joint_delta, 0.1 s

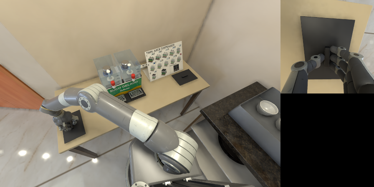R joints -49 76 26 55 -46 62 -53, 403 640 36, -2 5 -100, -33 94 5, 17, tips 0 -21 176, 30 18 178, 0 19 178, -30 18 178. Torso joints 823. Base. Camera 11 147 921, 56 -8 -82, -15 -99 0

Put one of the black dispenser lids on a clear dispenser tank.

R500500500500500500500495t500499500i500499500m500495501r500499500 B500500500
